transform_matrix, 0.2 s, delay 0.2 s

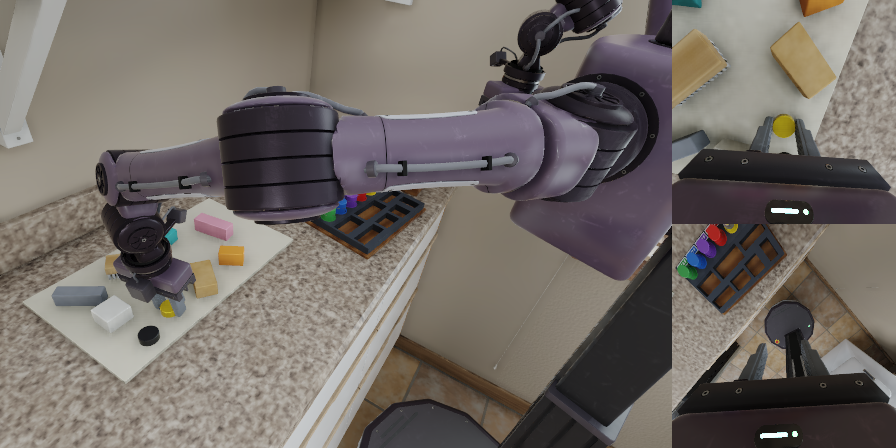R 268 -78 291, 0 0 -100, -39 -92 0, 48. L 462 535 24, 9 -15 -99, -86 -51 0, 31. Base. Camera -37 670 577, 56 -59 -59, -65 -75 13
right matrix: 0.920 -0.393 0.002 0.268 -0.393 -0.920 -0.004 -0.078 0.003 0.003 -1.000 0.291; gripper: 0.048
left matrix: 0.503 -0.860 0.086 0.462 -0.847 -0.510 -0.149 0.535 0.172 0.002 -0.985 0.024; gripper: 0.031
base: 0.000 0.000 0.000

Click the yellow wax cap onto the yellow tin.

left matrix: 0.502 -0.860 0.087 0.462 -0.847 -0.510 -0.148 0.529 0.172 0.000 -0.985 0.055; gripper: 0.000
